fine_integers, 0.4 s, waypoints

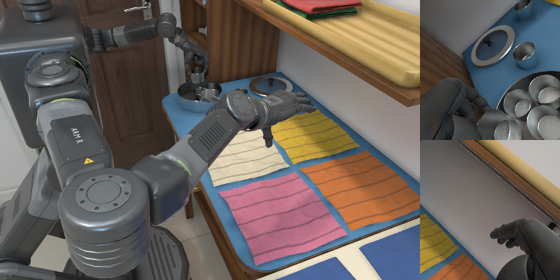R 477 -279 1022, 47 17 -86, 81 29 50, 96, tips 15 -12 123, 21 106 124, 4 106 125, -13 107 122, -28 104 102. L 472 371 870, 0 0 -100, -100 6 0, 34, tips 15 -12 124, 15 -77 125, 6 -45 63, -10 -42 56, -22 -42 51. Base. Camera 105 -822 1470, 26 75 -61, 94 -35 -3
47744,-27926,102233,15944,22683,6105,9600,1494,-1203,12307,2111,10565,12424,395,10633,12532,-1254,10668,12163,-2815,10436,10223,47218,37134,87045,21503,-22891,-76,3351,1489,-1228,12442,1485,-7681,12534,632,-4477,6272,-977,-4196,5607,-2221,-4218,5105,0,0,0

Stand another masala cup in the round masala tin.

47826,-27961,102186,15949,22682,6125,9600,1492,-1200,12307,2112,10562,12425,393,10631,12533,-1256,10666,12164,-2816,10434,10224,47328,37145,85842,21282,-23062,54,1839,1527,-2535,12329,1605,-6477,12341,634,-4482,6268,-985,-4212,5597,-2192,-4220,5094,51,-57,6
